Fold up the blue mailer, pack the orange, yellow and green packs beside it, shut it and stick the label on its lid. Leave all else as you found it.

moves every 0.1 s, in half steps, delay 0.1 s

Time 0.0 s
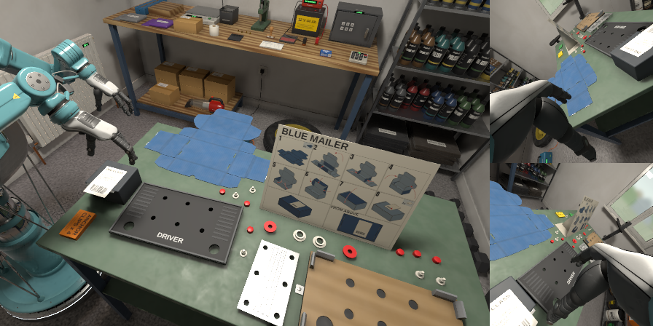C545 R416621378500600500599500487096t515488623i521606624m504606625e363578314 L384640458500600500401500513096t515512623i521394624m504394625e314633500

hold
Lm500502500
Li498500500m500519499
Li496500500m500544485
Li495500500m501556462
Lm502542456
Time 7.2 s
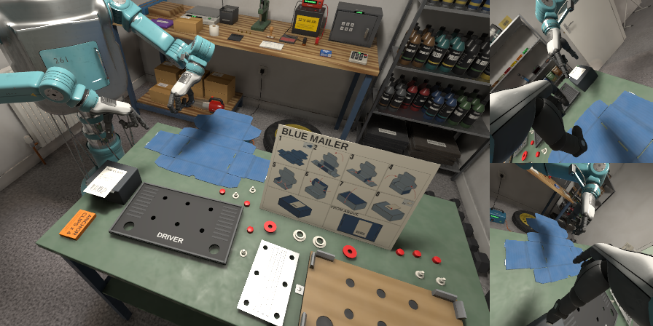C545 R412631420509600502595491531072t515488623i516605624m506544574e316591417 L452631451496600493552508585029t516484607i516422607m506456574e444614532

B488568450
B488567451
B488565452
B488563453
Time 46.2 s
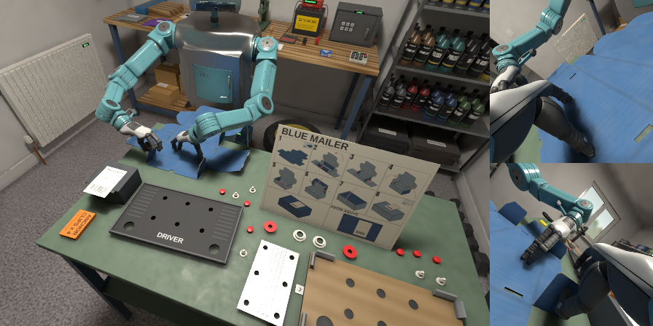C545 R427666429536591479578459454030t516515607i516578607m506543574e376637515 L454673440500600506590503456095t515508624i521399626m505397624e521639474

R540540481519500531500t500499500 Li500498500
R534548483516502527500
R526548488511502518500t499500500 Lm498499501
R513530491505500509500t499501499
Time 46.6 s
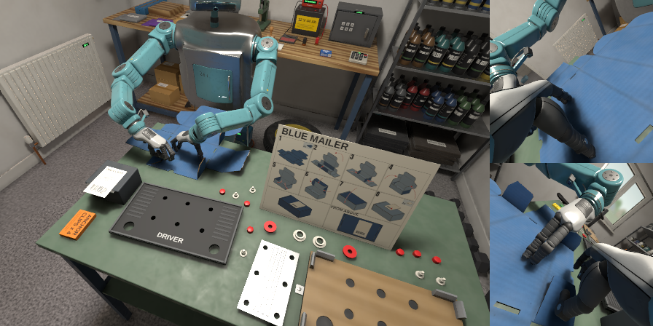C545 R434675426515598491584482449031t516514607i516578607m506543574e386632508 L454673440500600506590503456096t516509624i521398625m506397624e521639474

Lt500501500
Lm499498502
Rt500501499
R499514497t500503499i500496500
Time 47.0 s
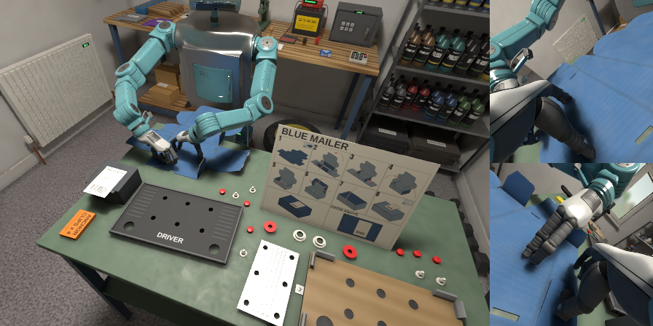C545 R435675426512599492585485449030t516516607i516578607m506543574e387631507 L454674440500600505590503456096t515510624i521399626m505398623e521639474

R494502499501498498500t501505499i501495500
R486492502501496498500t501505500i501495500
R477482503501496498500t501504500i501495500
R472482503503496499500t500503500i500495500
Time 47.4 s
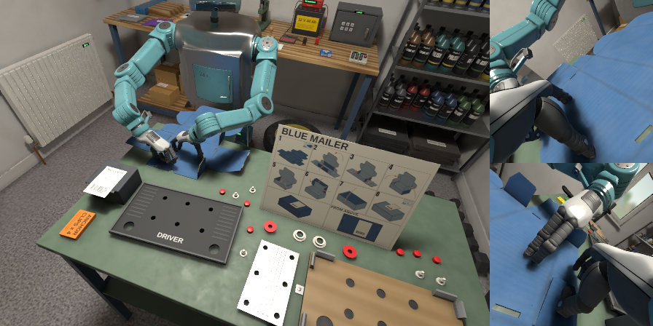C545 R433674427512599492586485451023t517520606i517573608m506543574e385631508 L454673440500600505590502456096t515509624i521398626m505397624e521639474

R471488502505494503500t500502500i500495500
R471494502507492503500i500495500
R471496502506492505500t501503500i501495500
R471498502506492505500t501503500i501495500
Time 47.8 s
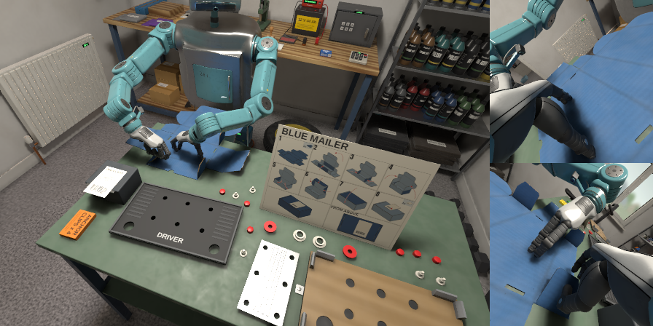C545 R427671428511599496588489454017t517523606i517567608m506543574e385628507 L454673440500600505590502456096t515510624i521398626m505398624e521639474

R471502502508492506500t501504500i501495500
R471504500509492509500t500504500i500495500
R471504500511492509500t500504500i499500500
R472508503511494509500t500504500
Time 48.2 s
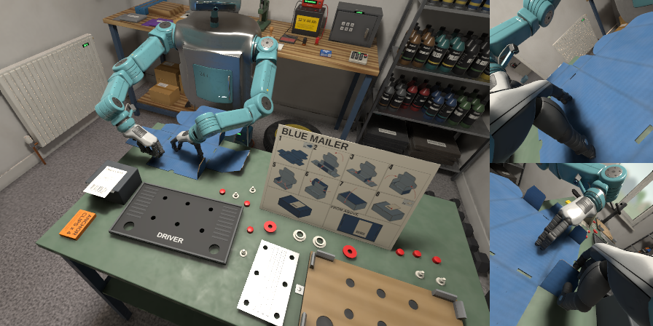C545 R421669429506600502591496459010t517528606i518563608m506543573e389623504 L454673440500600505590502456096t515510624i521398626m505398624e521639474

R481510502508496506500t500504500i500500499
R488512501t500504500
R491512500i500499499
R492512503t500503500
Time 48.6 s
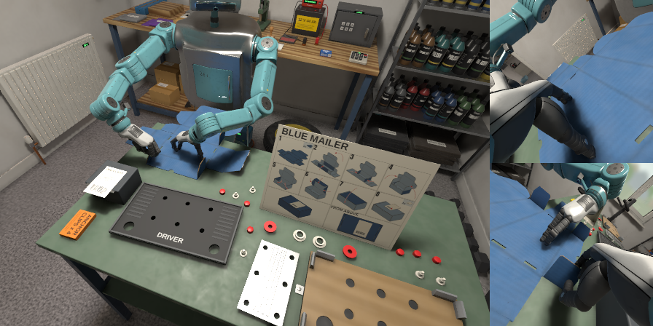C545 R418669430503600506592500461007t517532606i517565608m506543573e391621503 L454673440500600506590502456096t515510624i521398626m505398624e521639474

R495512502
Rt500502500i500499500
R498512499
Rt500502500
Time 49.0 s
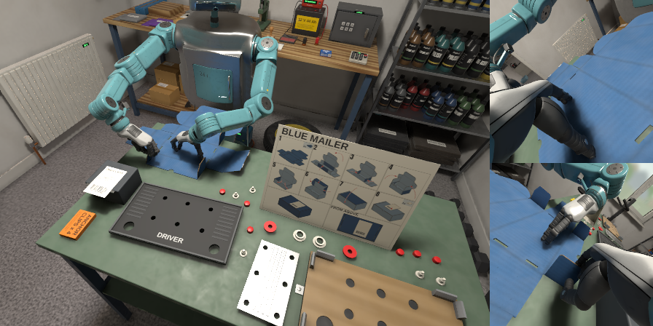C545 R417669430503600506592500461004t518535607i517565608m506543573e390621504 L454673440500600506590502456096t515510624i521398626m505398624e521639474

R501510503
R506506507497500501500t501499499i501496498m500500501
R508498517494500504500t501504497i502491496m500500498
R508494526491500505500t501509494i502487493m500500497e432512533
R511494534491498505500t501512493i503486492m500500497
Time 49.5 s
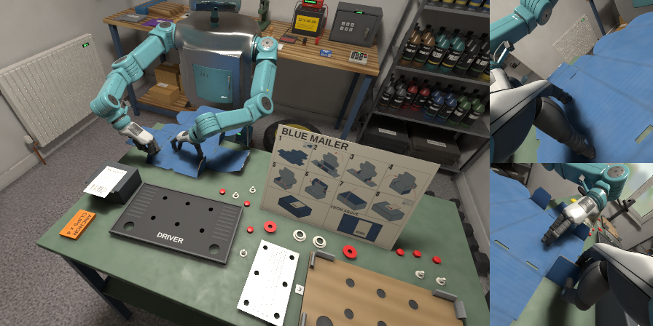C545 R418667432501600503592500461001t518537605i518563607m506543571e381623508 L454673440500600506590502456096t516510624i521398626m506398624e521639474

R515496540491498505500i503487493m500500497
R517502541491498505500t501507497i502490496m500500497
R516508542492500503500m500500497
R515516540492500503500t502509496i500490495
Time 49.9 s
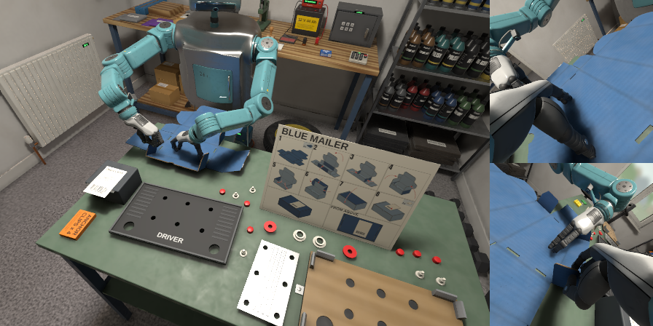C545 R420665440497600495592500461000t517542602i520557605m506543566e371625514 L454673440500600506590502456096t516510624i521398626m506398624e521640474

R515522540492498503500t503510495i501489495m500501498
R514528537492498503500t503511494
R513534534494500504500i502488494m500501499
R511538529496500505500
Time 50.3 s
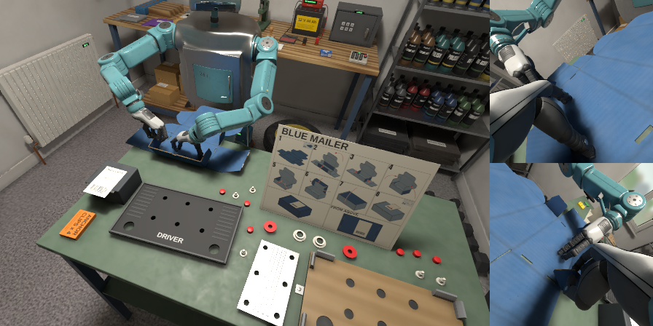C545 R423666447495599487592500461000t517541603i519556606m506545562e364627520 L454673440500600505590502456096t515510624i521398626m505398624e521640474

R507536519
R501520498505498498500t504513493
R492506479509500495500
R487498466511500496500
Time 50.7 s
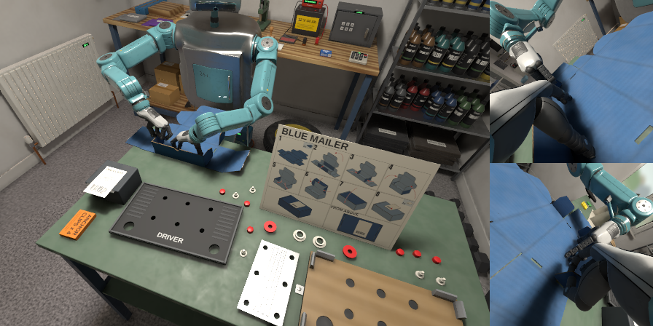C545 R424668450494599486592500461000t517540604i523555607m507545561e364628521 L454674440500600505590503456096t515510624i521398626m505398624e521640474

R487498461512498497500
R493502468511498496500
R495504478508500497500
Rt503514492
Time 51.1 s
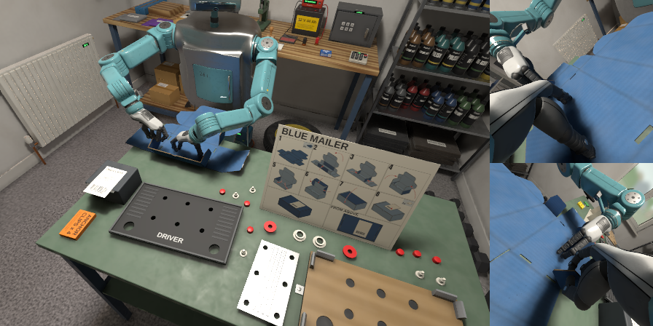C545 R422665444497600492592500461000t518540604i523555606m507545563e369626516 L454673440500600505590503456096t515510624i521398626m505398624e521640474

hold
R502510496500498500500
hold
hold
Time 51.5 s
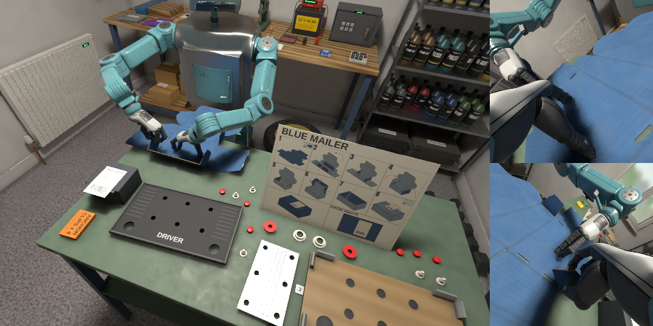C545 R421665443497600493592500461000t519541605i523555606m507545563e369626516 L454673440500600505590503456096t515510624i521398626m505398624e521640474

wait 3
Rt503514491i498489493
hold
hold
R502508496t504514491i500490494
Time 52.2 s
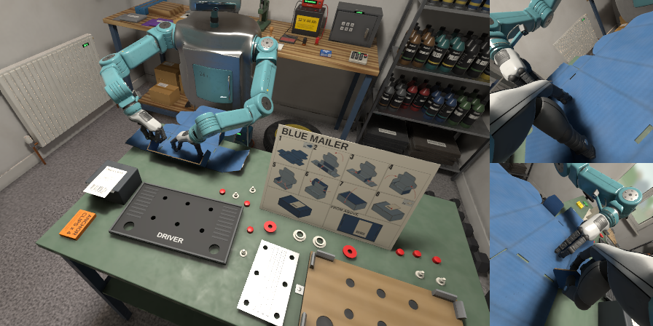C545 R421665443497600493592500461000t518541604i521555606m507545563e369626516 L454673440500600505590503456096t515510624i521398626m505398624e521640474

hold
R500508496t503508496i500494497
R499508493t500501500i500499500
R498508490503500499500t500499500i500501500
R498508490t500498500i500502500
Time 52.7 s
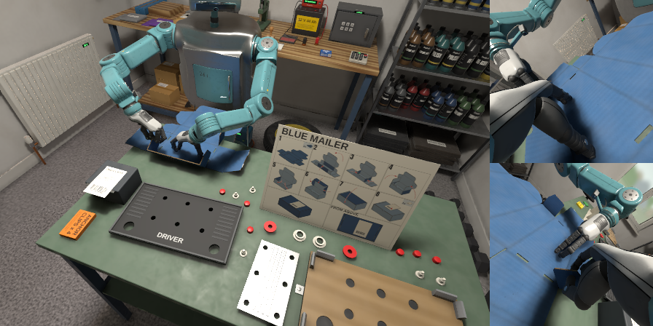C545 R421665443497600493592500461000t518541604i520555607m507545563e370626515 L454673440500600505590503456096t515510624i521398626m505398624e521640474

R498508490t500497500i500503500
R498506490503498499500t500497501i500503500
R498492490t499491502i499508501m500500503
R501466494t499486502i498513501m500499506
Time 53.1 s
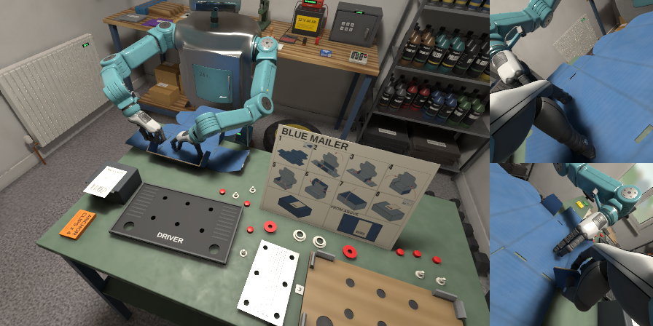C545 R421665441498600495593500462000t518537605i520559607m507545562e371625514 L454673440500600505590503456096t515510624i521398626m505398624e521640474

R500462515499502497500t499482501i497517500m500498508
R500496557501506494500t498486501i497513500m500499508e446504546
R497530589500510491500t498491500m500500506
R497542602501510489500t499496500
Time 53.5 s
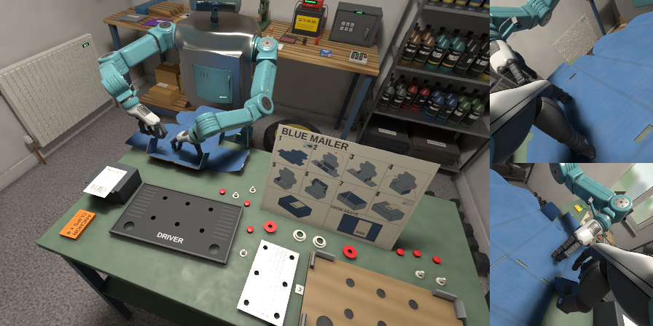C545 R421661449500600495591498459025t516519607i517576607m507543571e362626522 L454673440500600505590502456096t515509624i521398626m505397624e521640474

R499542603501510489500t500498500i499501500
R499544603501510489500m500500501
R498542596501510489500
R499540579502508490500e467508573
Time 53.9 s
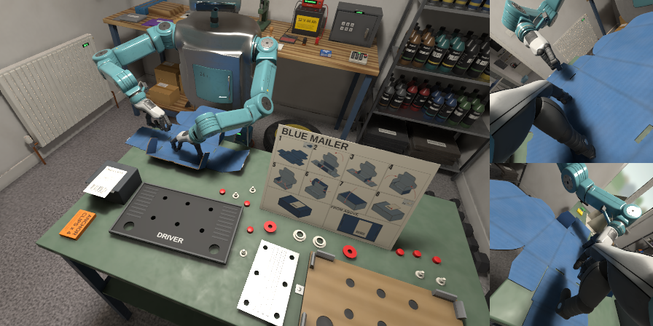C545 R421670472507600493588491452029t516516607i516577607m506543574e350632541 L454673440500600505590503456096t515510624i521398626m505398624e521640474

R500532553
R500518524
hold
R500502496501500498500
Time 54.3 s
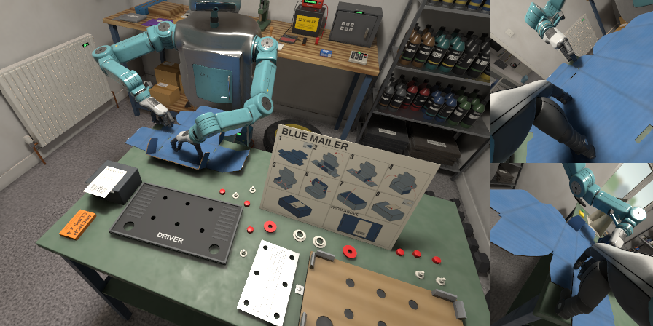C545 R421674482510599493586488450029t516516607i516577607m506543574e347632548 L454673440500600505590503456096t515509624i521398626m505397624e521640474

hold
hold
R500514496501500503500
R503524495503500503500
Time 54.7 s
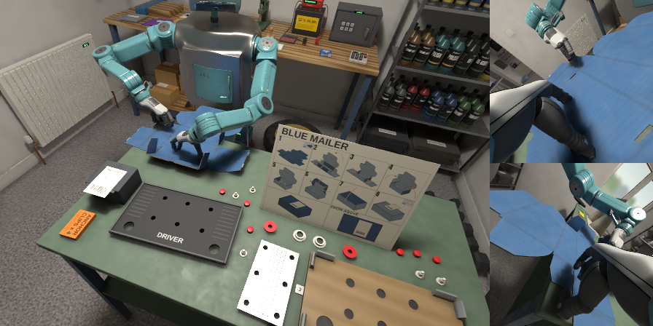C545 R421674482510599493586488450029t516516607i516577607m506543574e347632548 L454673440500600505590503456096t515510624i521398626m505398624e521640474

R503528495505500504500
R503524495
R507516494501500503500
R511516494
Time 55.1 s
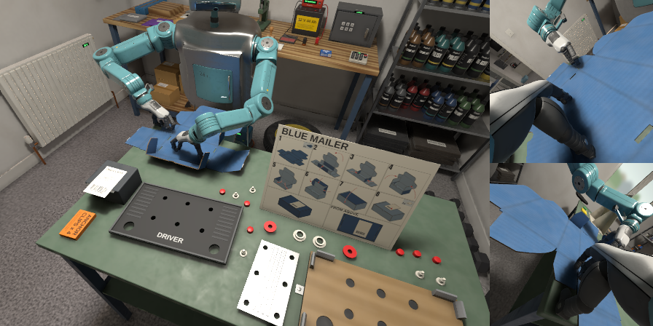C545 R421678481507600495586491450029t516516607i516577607m506543574e348633546 L454673440500600505590503456096t515510624i521398626m505398624e521639474

R515516491
R512514492500500496500
R507510494494500484500
R503504497485500471500
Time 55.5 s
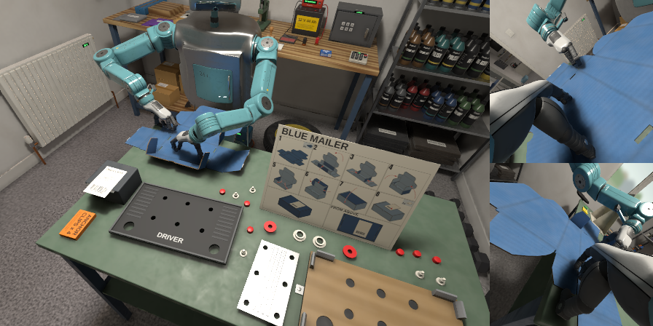C545 R424678480508600494586490450029t515516607i516577607m506543574e348634546 L454673440500600505590503456096t515510624i521399626m505398624e521640474

R501500498479500464500t501500500
R501498498480498462500
R501494498480498462500t502501500
R501492498480500462500
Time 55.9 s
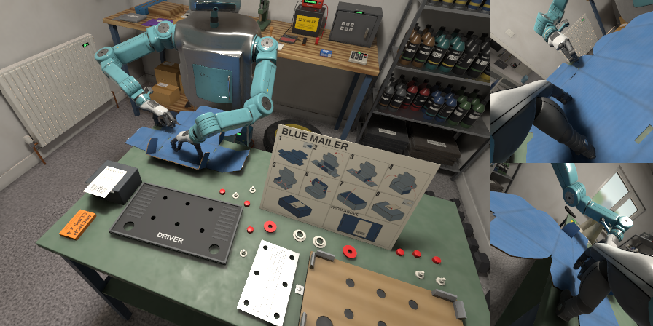C545 R424675480531593482581464454030t515515607i516577607m506543574e346637556 L454673440500600505590503456096t515510624i521399626m505398624e521640474

R501490498478502461500t502502499
R503486497478500461500
R506480496478500461500t502503499
R512474492481500465500
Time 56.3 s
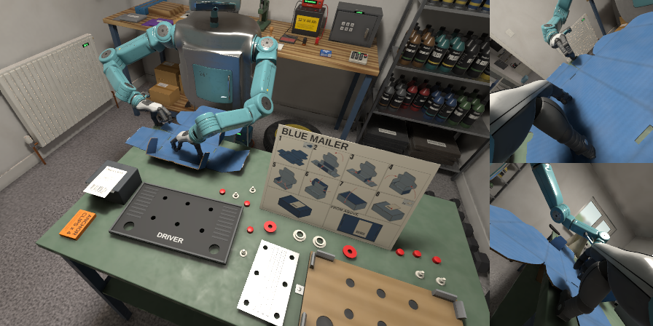C545 R424671481553579469569439461030t516515607i516577607m506543574e347645565 L454674440500600505590503456096t514510624i521399626m505398624e521640474

R525470489487502476500
R541472483495502491500t500502499
R555482477507500510500e491466443
R561498473517498525500t499500500e487442417
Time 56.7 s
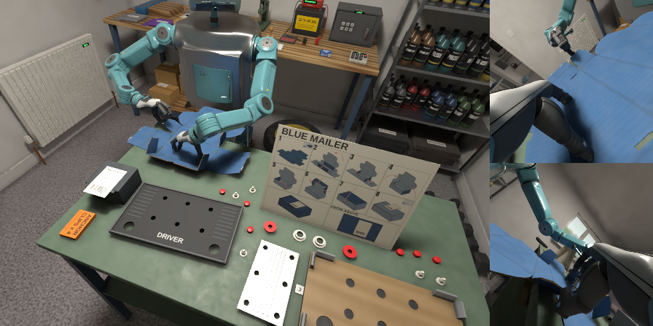C545 R429663479561570464561429464026t518519606i516577607m506543574e348644562 L454674440499600505590503456096t512512623i521399626m504399624e521640474

R561514473521500532500e500448410
R556524475521500532500t499492502
R550534477522500534500t499487503
R545538479522500534500t499484503
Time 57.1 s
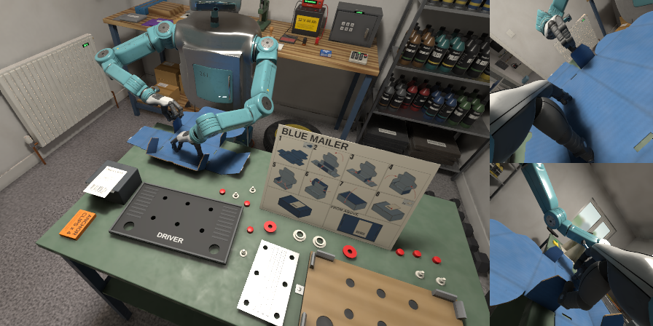C545 R440664476542587475575451456023t517522606i516577607m506543574e350634543 L454674440499600505590503456096t512511623i521398626m504399624e521640474

R543526478520502533500t499491501
R540534481518502533500
R536546484516500527500t500498499
R528550487511500518500t500500499
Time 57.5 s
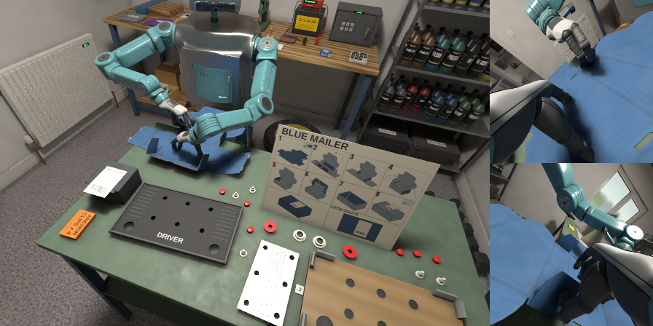C545 R448671472520597488584477451034t515511608i516577607m506543574e359633527 L454674440499600505590503456096t512511623i521398626m505399624e521640474

R515534491507500510500t501501499
R504518495t501502499
Rt501503498
Rt501503498
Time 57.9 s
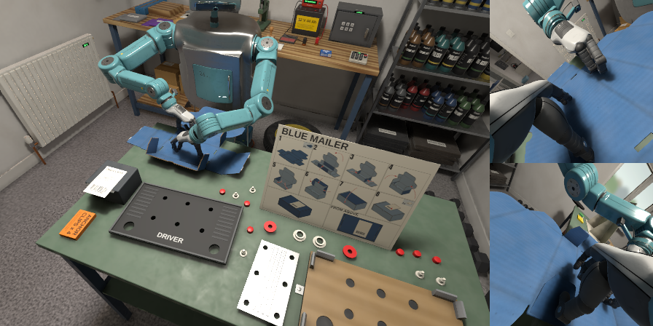C545 R450675472512599492585486450033t515512608i516577607m506543574e362633524 L454674440499600505590503456096t512512623i521399626m504399624e521640474

Rt501503498
Le503496497
Rt501501499 Le512484492
Le514478489
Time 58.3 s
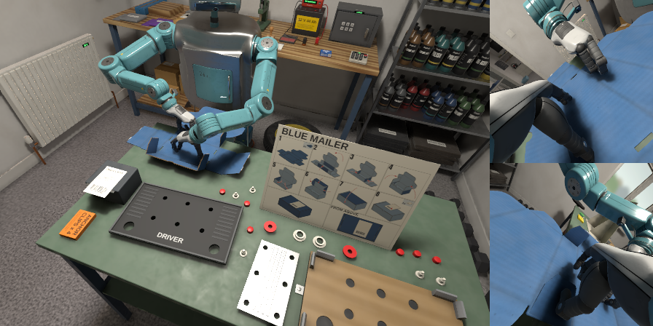C545 R450675472512599492585485450028t515517607i516577607m506543574e362633524 L454674440499600505590503456096t512512623i521399626m504400624e523637472

Le511476490
Le509474491
Rt501499500 Le506472492
Le504472491
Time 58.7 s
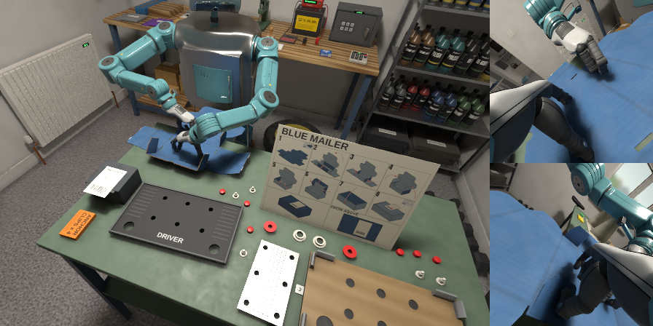C545 R450675472512599492585485450028t516517606i516577607m506543574e362633524 L454674440499600505590503456096t512512623i521398626m505400624e527630470

Rt502498500 Le502472492
Le498474495
R501514498
hold
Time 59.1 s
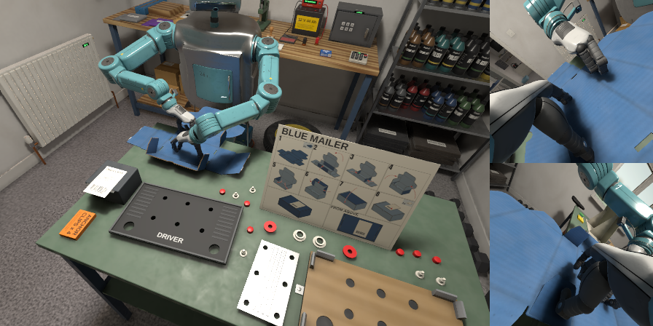C545 R450675471512599492585485450029t516517607i516577607m506543574e362633524 L454674440499600505590503456096t512512623i521398626m505399624e528624469

hold
R497502501501502498500t501503500i500496500
R494490504t501505500i501495500
R489480506498502499500
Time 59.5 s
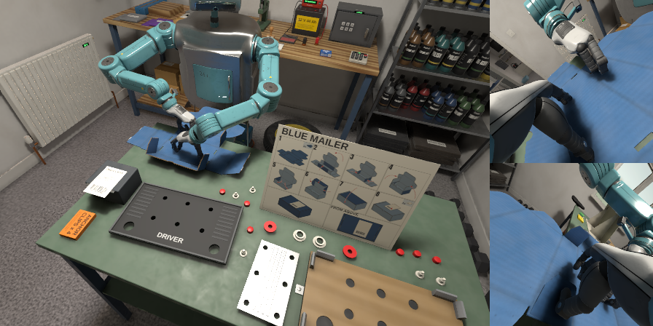C545 R450675472512599492585485449025t517519607i516574607m506543574e362633525 L454674440499600506590503456096t512511623i521398626m505399624e528624468

R485478509499500502500t500504500i500495500
R482482510500498504500i500495500
R479486512502494505500i500495500
R475492515501492507500t500501500i500495500
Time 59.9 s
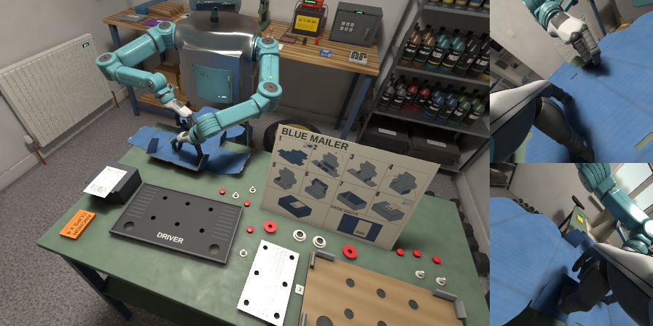C545 R446670475510599492586488450018t516523607i517569607m506543574e359630526 L454674440499600506590503456096t512511623i521398626m505399624e528624469

R475496517503492508500t501503500i501495500
R475498517502492510500t501504500i501495500
R475500517503492512500t501504500i501495500
R473506516502494514500t500504500i500495501
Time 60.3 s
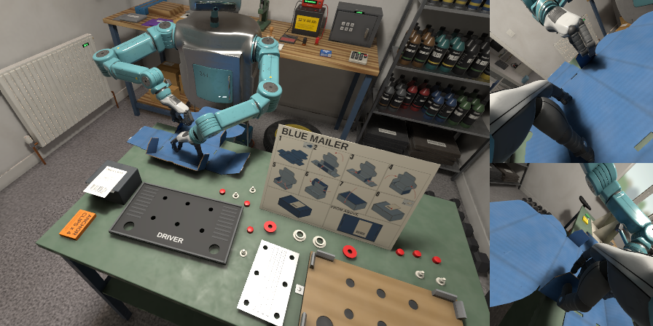C545 R441668479503600493589494456012t517526607i518563607m507544573e356626528 L454674440499600506590503456096t512511623i521398626m505399624e528624469

R472510513502494514500t500504500i500495501
R480512511t500504500i500495500
R489512506t500504500i501494500
R494504499t500504500i501494500
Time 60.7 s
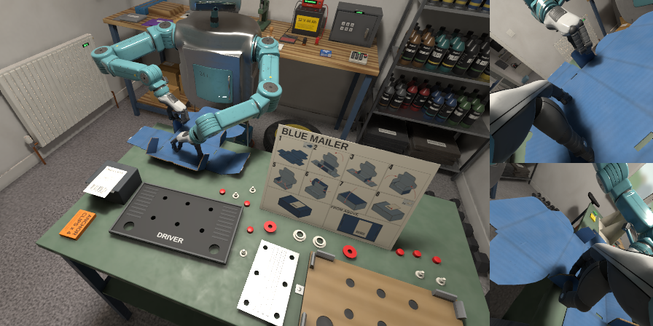C545 R437669481497600493591500458004t517531607i518557608m507543574e355625530 L454674440499600506590503456096t512511623i521398626m505399624e528624469

R495502497t501504500i501495500
Rt500504499i500496499
Rt500501499
R499502497t501505496i501495496m500500498
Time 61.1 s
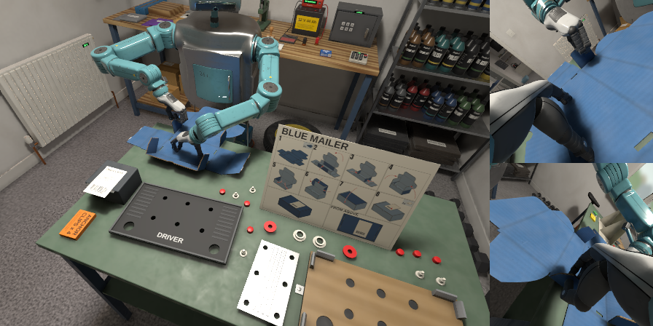C545 R436669482497600493591500458000t517534607i519551608m507543574e354625531 L454674440499600506590503456096t512511623i521398626m505399624e528624469

Rt501510494i502491493m500500497
R498498490503500499500t502514492i503489492m500500497
R497492483503500497500m500500497
R492486474506500496500t502515492i503487492m500500497
R487484466508500497500m500500497
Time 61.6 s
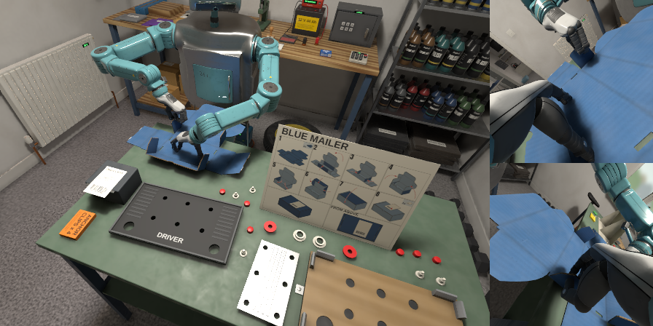C545 R436668480498600495591500458000t518535606i520550606m507544571e355625530 L454674440499600506590503456096t512511623i521398626m505399624e528624469

R483486459510500498500m500500497e510486483
R483490455510502498500t501516491m500500497e512488479
R484496453512502499500e514492478
R482502452512500499500m500500497
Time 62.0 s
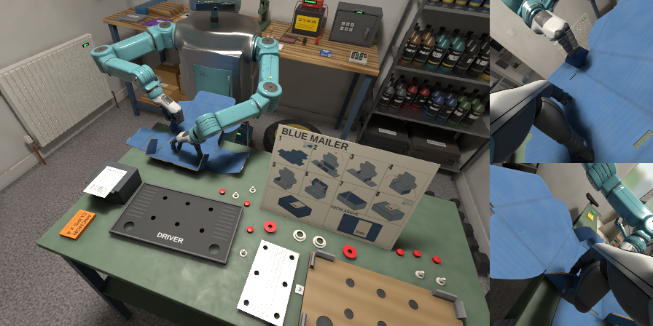C545 R434665474500600503591501458000t518535606i520549607m507545568e358622526 L454674439499600505590503457096t512511623i521398626m503399624e528624468

R484510453511500501500
R483518455511502501500i503487490m500500497
R485526456511502501500
R486532458513500501500
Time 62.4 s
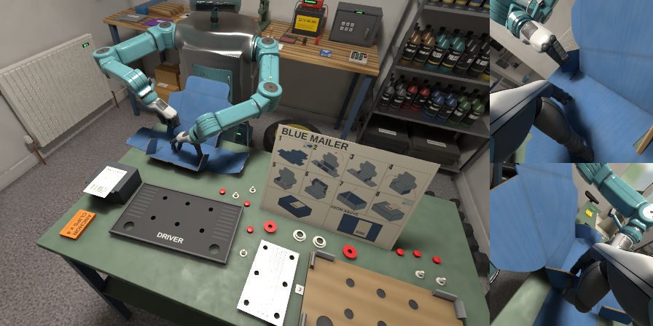C545 R431666466501599511591504459000t517535606i520549607m507545564e362623521 L454674439499600505590503457096t512511623i521398626m503398624e528624468

R489536466510500502500
R490538473505500503500 L505536504
R492532483 L505526503502504490500
R497524492502500501500 L506514501
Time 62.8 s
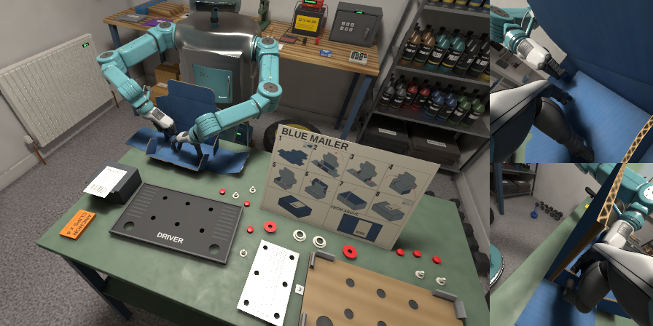C545 R430670460501599517591506460000t516535606i520549607m507545564e366625517 L454674439500600505590503457096t512511623i521398626m503398624e528624468

L505502498504506491500
L502492496503508493500
R496522494 L499490497
Li500497499
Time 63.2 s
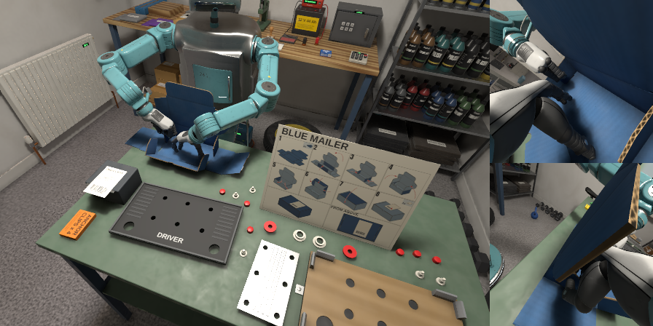C545 R430671459501599517591506460000t516535605i520549606m507545564e367625517 L455672439503600507589501453096t515510624i521399626m504396625e525622468

hold
hold
L503496493510488502500t500495501i500501500m500502500
L506488487522476506500t500489501i500507500m500508500
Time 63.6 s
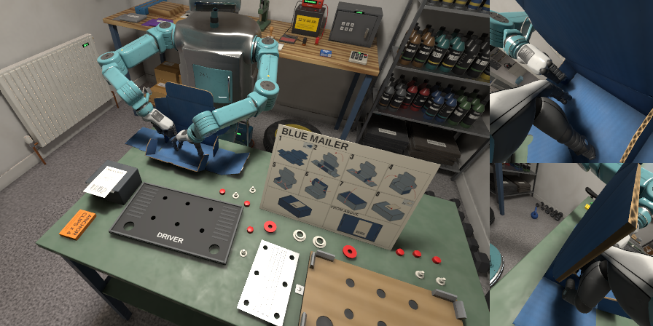C545 R430671459501599517591506460000t516535605i520549606m507545564e367625517 L455671439503600507589500454096t515510624i521397625m504396625e525622468

L508486484528472506500t500487501i500510500m500512500
L507488485530472507500t500489500i500508499m500512500
L507486485528472506500t500491499i500509499m500512500
L509486486528472506500t500495500i500505500m500507500e510500498
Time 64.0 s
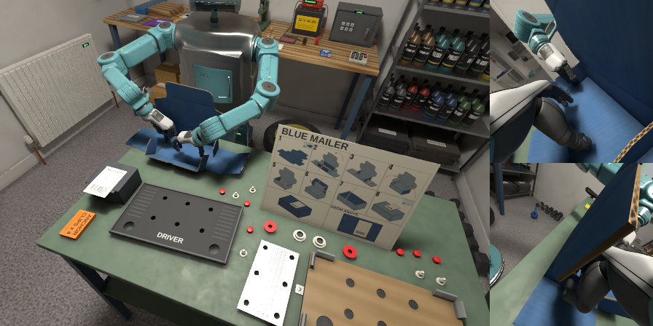C545 R430671459501599516591506460000t516535605i520549606m507545564e367625517 L456668437495596527596512474072t515496625i521408625m504408625e526624468

L509488486528472506500t500493500i500506500m500503500
L509488486528472506500t500498500i500502500m500502500
L507488485528474506500t500501500m500501500
L507488485528472506500t500490499i500508500m500505499
